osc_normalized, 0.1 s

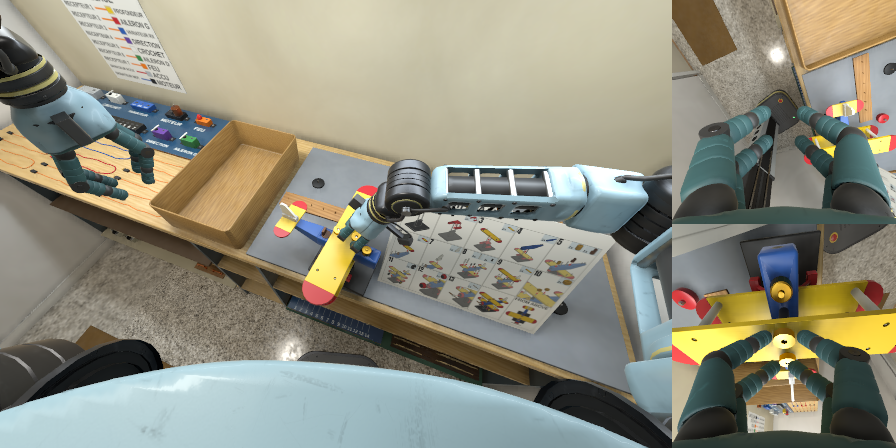R 411 -10 211, 17 34 -93, -89 46 1, 25, tips 19 -20 130, 19 21 130, -19 12 128, -19 -12 128. L 359 357 416, 0 0 -100, 80 -60 0, 26, tips 19 21 131, 19 -21 131, -19 -21 131, -19 21 131. Base. Head 5 57. Camera 123 7 693, 54 4 -84, 8 -100 0

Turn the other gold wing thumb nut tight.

[-0.017, -0.001, 0.001, 0.002, -0.004, 0.340, 0.53, 0.000, 0.000, 0.000, 0.000, 0.000, 0.000, 0.000, 0.009, 0.006, 0.000, -0.006, 0.006, 0.000, -0.002, 0.001, 0.000, 0.000, 0.000, 0.53, 0.000, 0.000, 0.000, 0.000, 0.000, 0.000, 0.000, 0.000, 0.000, 0.000, 0.000, 0.000, 0.000, 0.000, 0.000, 0.000, 0.000]
